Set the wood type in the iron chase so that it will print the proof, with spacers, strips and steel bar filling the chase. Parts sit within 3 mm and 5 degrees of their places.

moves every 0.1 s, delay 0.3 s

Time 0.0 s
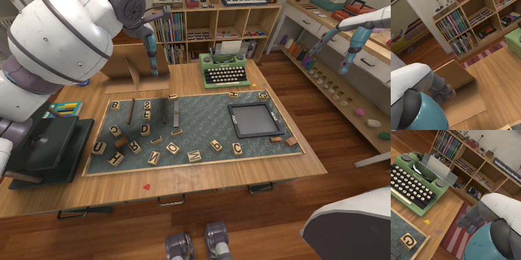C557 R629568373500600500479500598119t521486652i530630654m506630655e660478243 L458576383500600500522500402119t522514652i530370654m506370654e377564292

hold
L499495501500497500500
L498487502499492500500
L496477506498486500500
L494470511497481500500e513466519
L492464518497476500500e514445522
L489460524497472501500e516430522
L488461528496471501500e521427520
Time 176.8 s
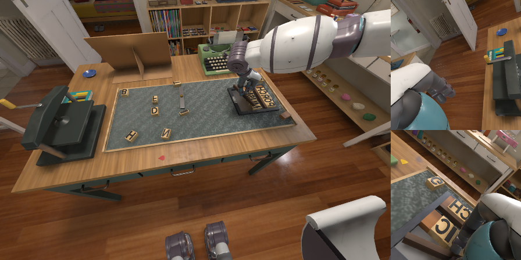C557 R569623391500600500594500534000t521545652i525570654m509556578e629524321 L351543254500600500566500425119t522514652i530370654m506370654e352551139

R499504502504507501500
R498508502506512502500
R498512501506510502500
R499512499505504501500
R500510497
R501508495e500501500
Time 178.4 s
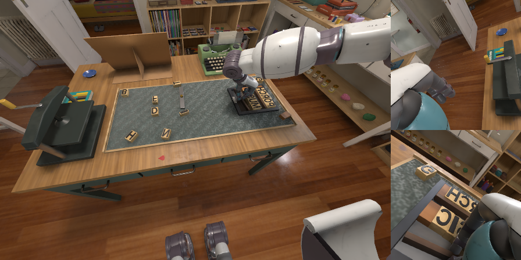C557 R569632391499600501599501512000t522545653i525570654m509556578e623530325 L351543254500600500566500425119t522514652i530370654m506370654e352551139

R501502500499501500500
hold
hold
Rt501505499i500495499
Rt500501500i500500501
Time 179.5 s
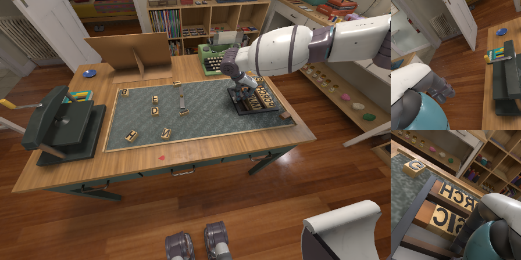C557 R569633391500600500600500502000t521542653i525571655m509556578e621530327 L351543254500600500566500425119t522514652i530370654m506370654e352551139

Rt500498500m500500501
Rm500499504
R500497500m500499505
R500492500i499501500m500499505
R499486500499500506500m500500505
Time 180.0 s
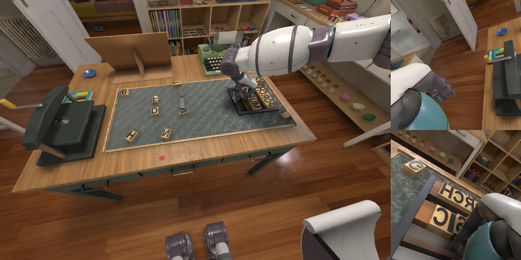C557 R569633391500600500600500502006t522539653i525575655m509556579e621530327 L351543254500600500566500425119t522514652i530370654m506370654e352551139

R496483501498500517500i499501500m500500506
R490486500497500519500m500500506
R480494497498500512500m500499504
R477504497m500500503e492502506
R484512498m500500503e489502508
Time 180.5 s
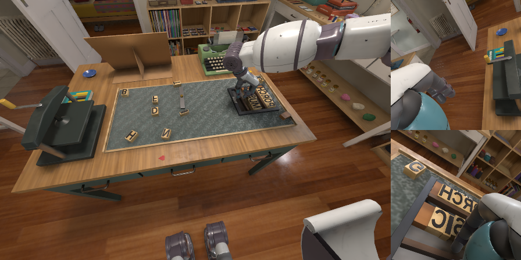C557 R567627391487599498599513501005t521540653i524576655m509554588e628529322 L351543254500600500566500425119t522514652i530370654m506370654e352551139

R497513500
R509509501
R516503502
R518500503i500501500
R516500503
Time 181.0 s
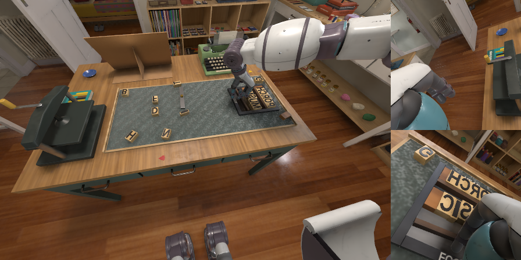C557 R560631390481598497598519502005t521540653i524576655m509554593e626530324 L351543254500600500566500425119t522514652i530370654m506370654e353551139

R516500503
R515500503
R516500503
R514500502e505497496
R509500501i500501501
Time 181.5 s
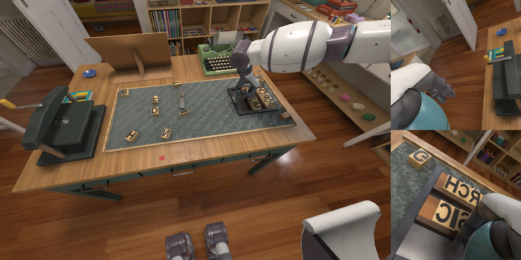C557 R569631391480598497598520502005t521540653i524576654m509554593e630531320 L351543254500600500566500425119t522514652i530370654m506370654e352551139

R501500500
R494501499i499503501
R490499498i499503501
R490494498
R492487499501500494500i500500499
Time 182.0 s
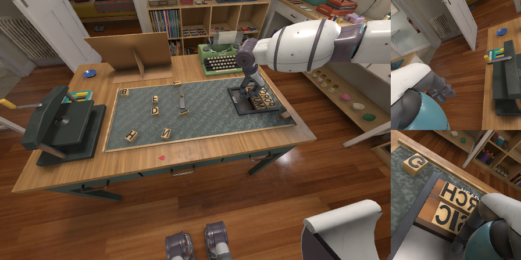C557 R573631392480598497598520501005t521540653i524576655m509554593e632530319 L351543254500600500566500425119t522514652i530370654m506370654e352551139

R493482499503500484500i500499499
R494484499503500481500
R496491500502500488500
hold
hold
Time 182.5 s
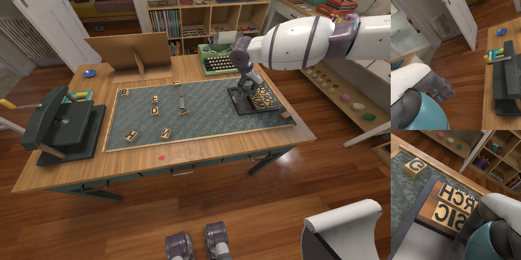C557 R569625391493600499600507502005t521540653i524577655m509554593e624527324 L351543254500600500566500425119t522514652i530370654m506370654e352551139

hold
R505496497500494500500t500498500i500502500e508493494
R511492494500487500500t500494500i499505500e517490487
R521491489500479500500t500491500i499508500
R528494486500473500500t500489500i499510500
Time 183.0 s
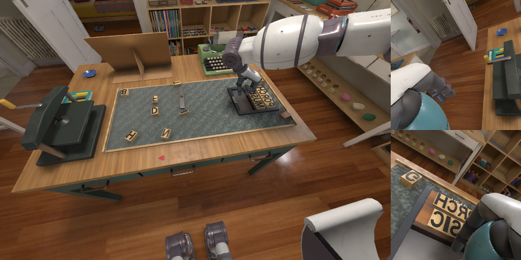C557 R569624391500600500600500502006t521540653i523577655m509554593e624526325 L351543254500600500566500425119t522514652i530370654m506370654e352551139

R536498482500467500500i499508500
R538498481500463501500e557503441
R539499480500461501500e558508432
R538498480501460501500e557515423
R539500479501460501500e554524417
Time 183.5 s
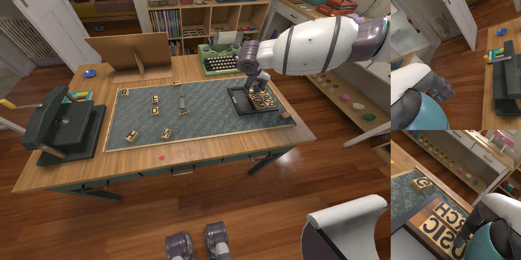C557 R582621385501600499589500546023t521528653i522588655m509554593e645525305 L351543254500600500566500425119t522514652i530370654m506370654e352551139

R539499480501460501500
R538502481501462501500
R537501482501463502500
R535502483500466502500e518517435 Le499500500
R533502485501469502500e512505449
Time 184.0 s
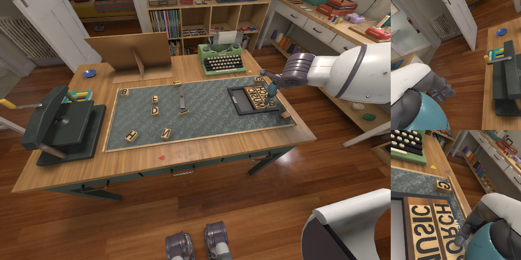C557 R601621375501600499539500592024t521527653i522589655m509554593e669535266 L351543254500600500566500425119t522514652i530370654m506370654e352551139

R532502485500468501500e509495459
R533502486501470501500e506493466
R528502488501474501500e504494478
R523505490500478501500
R519508492500482501500
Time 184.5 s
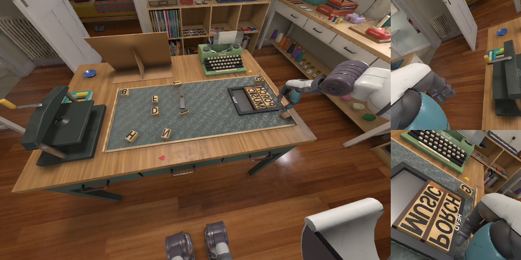C557 R617622366501600499483501598024t521527653i522589655m509554593e675538242 L351543254500600500566500425119t522514652i530370654m506370654e352551139

R512507496500488501500
R506504498
hold
hold
hold
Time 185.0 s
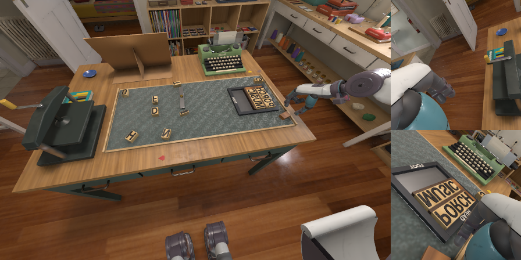C557 R626625362500600501453500588024t521527653i522589655m509554593e675538237 L351543254500600500566500425119t522514652i530370654m506370654e352551139

R496502497
R492503495500501500500
R489507493
R490510494
R493513496
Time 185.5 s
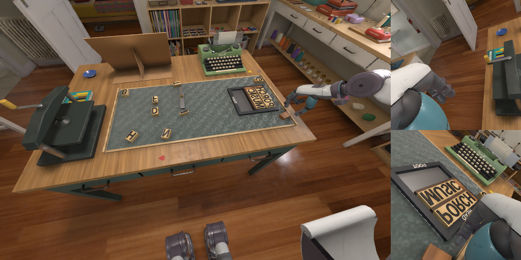C557 R625626361500600500454500589024t521527653i522589655m509554593e675538237 L351543254500600500566500425119t522514652i530370654m506370654e352551139

R497514498
R500513500
R500511500
R500507500
hold
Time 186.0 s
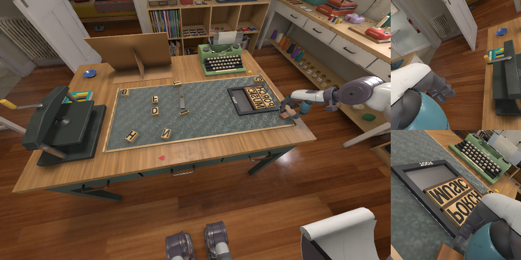C557 R622632360500600500454500589024t521527653i522589655m509554593e675537238 L351543254500600500566500425119t522514652i530370654m506370654e352551139

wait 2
Rt500506500i500497500
Rt500507500i500495500
Rt500507500
Rt500505500i501495500
Rt500504500i501495500
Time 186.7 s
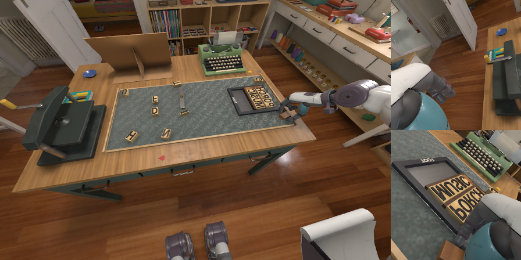C557 R622633360500600500454500589021t521529653i522588655m509554593e675537239 L351543254500600500566500425119t522514652i530370654m506370654e352551139

Rt500500499i500499500
Rt500504499i500495499m500500499
Rt501509498i501491498m500500496
Rt501512497i502489497
Rm500500496
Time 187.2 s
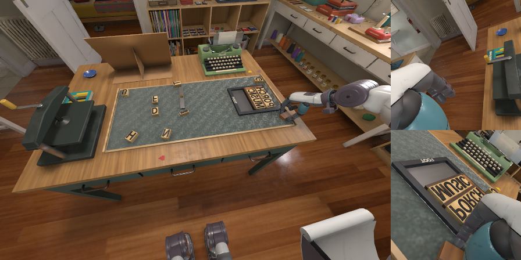C557 R622633360500600500454500589014t521534653i523584655m509554593e675537239 L351543254500600500566500425119t522514652i530370654m506370654e352551139

R500498500t501512497i502488497m500500496
R500495500m500500496
R500488500m500500496
R500480500m500500496
R495476504
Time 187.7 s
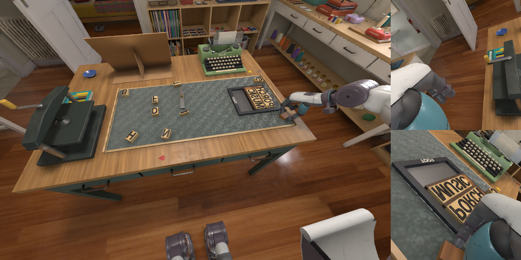C557 R622633360500600500454500589012t521536653i523583655m509554586e675537239 L351543254500600500566500425119t522514652i530370654m506370654e352551139

R488478509499502500500m500500496
R477483517499504500500e497502518
R467488525500506500500e495504529
R458491532500507500500m500502498
R452494537500507500500
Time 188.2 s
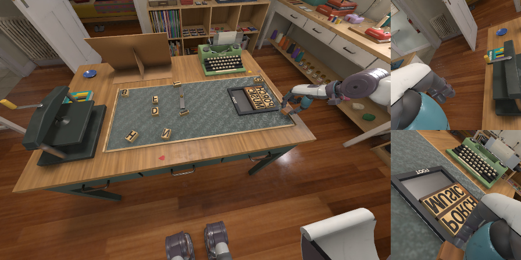C557 R618623363500600500456500590013t521536653i523583655m509554580e675537241 L351543254500600500566500425119t522514652i530370654m506370654e352551139

R448498539500508500500
R447499539501509500500
R447500539501509499500
R447501540501509499500
R449502538501508500500e469499560
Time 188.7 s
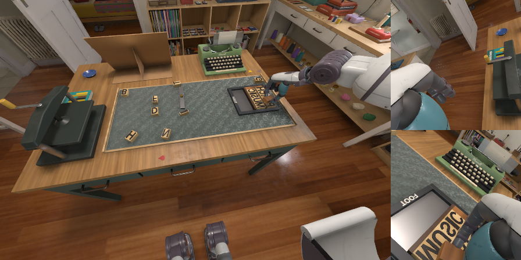C557 R594620381499600499469500595013t521536653i523583655m509556578e669537267 L351543254500600500566500425119t522514652i530370654m506370654e352551139

R454504534500507500500
R463505528501506500500
R472509521501505500500
R483509513
R492505506
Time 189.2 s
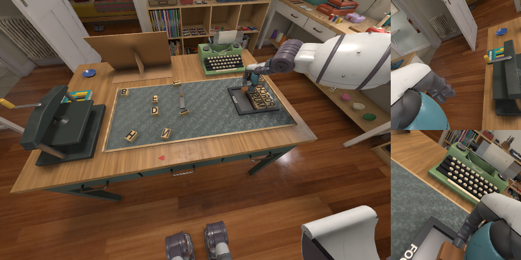C557 R570620399500600499482501598013t521536653i523583655m509556578e655537294 L351542254500600500566500425119t522514652i530370654m506370654e352550139

hold
hold
hold
R502504498500503500500
R502509496500505500500t502512497
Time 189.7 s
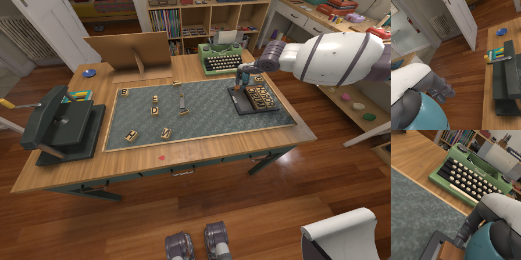C557 R565623403499600500484500599013t521536653i523583655m509556578e651538299 L351542254500600500566500425119t522514652i530370654m506370654e352551139

R502514496
R501516498
R501516500500500499500
R500513500
R500509500
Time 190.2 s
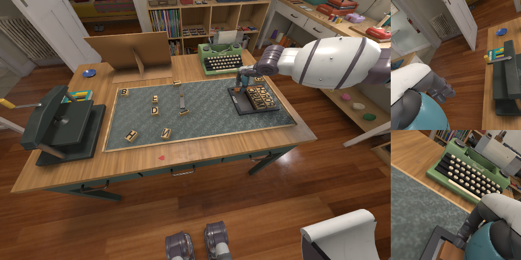C557 R566627402499600500489500599013t522536653i523583655m509556578e651540299 L351542254500600500566500425119t522514652i530370654m506370654e352551139

R500506500
R500502500
hold
hold
hold
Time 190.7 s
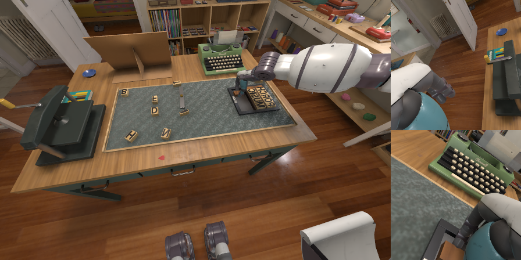C557 R566632402500600500489500599013t522536653i523583655m509556578e650541300 L351542254500600500566500425119t522514652i530370654m506370654e352551139

Rt501506499i500494499
Rt499500500i500499500
Rt500499500i500501500
hold
Rt500499500i500501500
Ri500501500
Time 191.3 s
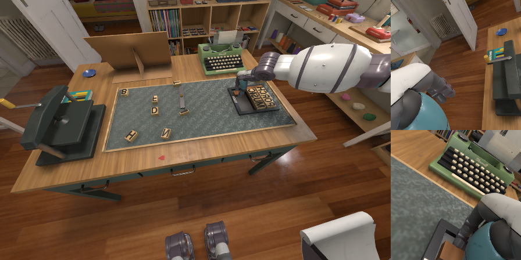C557 R566632402500600500489500599015t522534653i523584655m509556578e650541300 L351542254500600500566500425119t522514652i530370654m506370654e352551139

Rt500498500i500502500
hold
Ri500501500m500500501
Rt500498500i500499500m500499506
R500498500m500498509
R500494500i499500500m500498509
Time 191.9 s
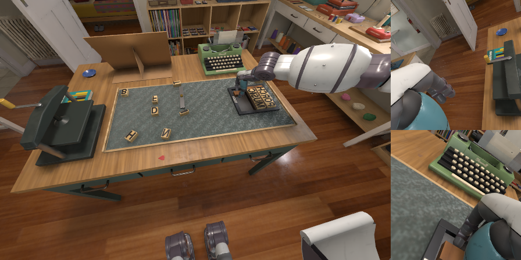C557 R566632402500600500489500599019t521532653i523586655m509556578e650541300 L351542254500600500566500425119t522514652i530370654m506370654e352551139

R500488500t500499500m500500507e501493499
R500483500m500499504
R500484500m500500503
Rm500500502
R500498500
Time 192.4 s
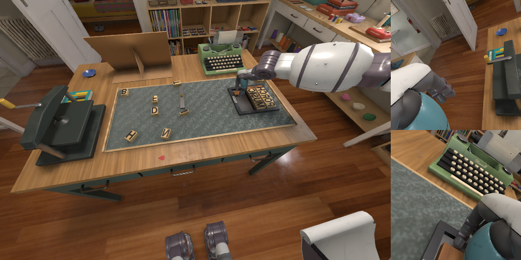C557 R566629402500600500489500599019t521530653i522586655m509554590e650539300 L351542254500600500566500425119t522514652i530370654m506370654e352551139

hold
hold
R491493503500495500500t500498500i500501500
R480486506500489500500t500495500i499505500m499500501
R466484510500482500500t500491500i499508500
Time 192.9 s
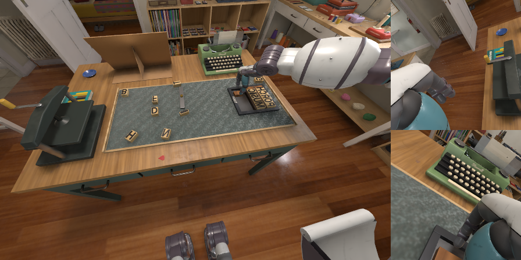C557 R566626402500600500489500599020t521530653i522586655m509554592e651539299 L351543254500600500566500425119t522514652i530370654m506370654e352551139

R456489512500477500500t500489500i499510500e480493523
R447492515500472501500e473493530
R441495517500468501500
R439499517499466500500
R438497519500466501500
